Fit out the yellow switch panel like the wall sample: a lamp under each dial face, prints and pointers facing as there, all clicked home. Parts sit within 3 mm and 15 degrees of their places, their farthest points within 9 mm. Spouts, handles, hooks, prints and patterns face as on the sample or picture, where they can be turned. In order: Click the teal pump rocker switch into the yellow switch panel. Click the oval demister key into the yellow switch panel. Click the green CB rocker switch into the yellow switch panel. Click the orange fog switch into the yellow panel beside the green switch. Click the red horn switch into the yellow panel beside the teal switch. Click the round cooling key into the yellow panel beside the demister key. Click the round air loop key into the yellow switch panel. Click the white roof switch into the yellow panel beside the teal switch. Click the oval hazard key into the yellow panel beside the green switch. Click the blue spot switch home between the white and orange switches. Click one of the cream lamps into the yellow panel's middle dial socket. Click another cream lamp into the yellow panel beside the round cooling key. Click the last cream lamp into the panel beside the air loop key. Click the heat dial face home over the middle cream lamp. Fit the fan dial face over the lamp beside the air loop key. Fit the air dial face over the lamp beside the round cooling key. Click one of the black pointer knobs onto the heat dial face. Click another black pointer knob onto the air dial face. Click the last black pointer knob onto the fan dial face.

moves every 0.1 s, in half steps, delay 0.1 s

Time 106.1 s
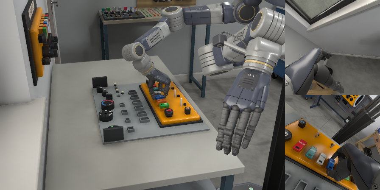C526 R515653558498600500597502522019t514522624i516567625m507545563r490543556l478542551e532583608 L547596400500600500557500582096t515512623i521394624m504394625r487393622l472396602e554584483

Rt500498500i499502500
Rt500497500i500503500
Rt500497500i500504500
R503494500t501496500i500505500m500499505r500499502l500499501
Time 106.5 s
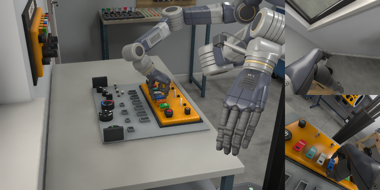C526 R515653558498600500597501522023t514519624i515570625m507545563r490543556l478542551e532584608 L547596400500600500557500582096t515512623i521394624m504394625r487393622l472396602e554584483

R503486500t501499500i500504500m500499506r500498506l501498505
R503480500m500500506l500499504
R503478500i500501500m500500506
R501486502m499500505r500500502l500500502
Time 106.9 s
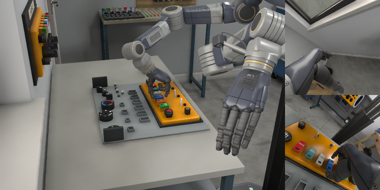C526 R515651558499600501597501522028t515517624i515575625m507544568r490541561l478540555e532583609 L547596400500600500557500582096t515512623i521394624m504394625r487393622l472396602e554584483

R501494502r500500502e498494494
Rm500500502e498492494
Rr500500502l501500502
hold
